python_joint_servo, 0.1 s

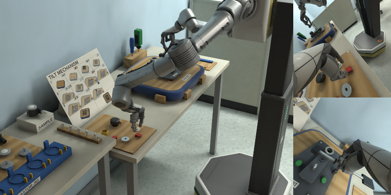R joints 26 27 -50 117 7 -88 57, 569 -88 191, 1 0 -100, 100 9 1, 1, tips 17 41 134, 26 58 136, 6 58 135, -11 47 60. L joints 15 75 -45 76 124 -65 -111, 393 572 59, 0 0 -100, 0 100 0, 18, tips 15 -27 134, 17 -74 136, 7 -47 80, -11 -44 71. Torso joints 869. Base. Camera -458 1999 1116, 43 -77 -48, -87 -49 0
right.servo_j([0.458, 0.465, -0.869, 2.035, 0.118, -1.535, 1.003])
right.gripper.move(0.001)
right.move_thumb(0.017, 0.041, 0.134)
right.move_index(0.026, 0.058, 0.136)
right.move_middle(0.006, 0.058, 0.135)
right.move_ring(-0.011, 0.047, 0.060)
left.servo_j([0.259, 1.314, -0.789, 1.331, 2.165, -1.127, -1.935])
left.gripper.move(0.018)
left.move_thumb(0.015, -0.027, 0.134)
left.move_index(0.017, -0.074, 0.136)
left.move_middle(0.007, -0.047, 0.080)
left.move_ring(-0.011, -0.044, 0.071)
torso.move(0.869)
base.move(0.000, 0.000, 0.000)

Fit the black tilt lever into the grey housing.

right.servo_j([0.435, 0.407, -0.897, 1.933, 0.030, -1.505, 1.067])
right.gripper.move(0.000)
right.move_thumb(0.023, 0.088, 0.105)
right.move_index(0.018, 0.030, 0.120)
right.move_middle(0.004, 0.035, 0.120)
left.servo_j([0.258, 1.315, -0.789, 1.335, 2.165, -1.125, -1.933])
left.move_index(0.016, -0.074, 0.136)
left.move_middle(0.006, -0.046, 0.080)
